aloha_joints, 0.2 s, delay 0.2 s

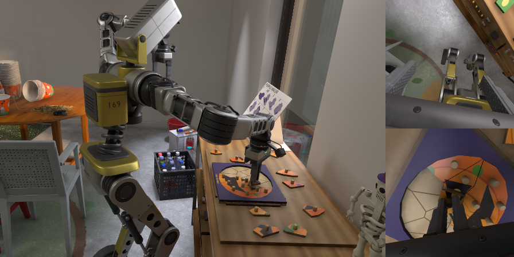R joints 95 99 -108 117 -97 79 94, 296 -450 56, 0 0 -100, -97 -24 0, 11. L joints -15 136 47 125 -41 82 -123, 287 184 310, 0 0 -100, 0 -100 0, 110. Torso joints 379. Base. Camera -435 -988 549, 59 73 -34, 79 -61 6
[-0.266, 2.370, 0.829, 2.188, -0.714, 1.429, -2.140, 1.00, 1.661, 1.735, -1.887, 2.038, -1.688, 1.371, 1.646, 0.10, 0.379, 0.000, 0.000, 0.000]

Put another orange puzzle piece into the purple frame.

[-0.266, 2.370, 0.829, 2.188, -0.714, 1.429, -2.140, 1.00, 1.640, 1.734, -1.907, 2.034, -1.704, 1.331, 1.647, 0.00, 0.379, 0.000, 0.000, 0.000]
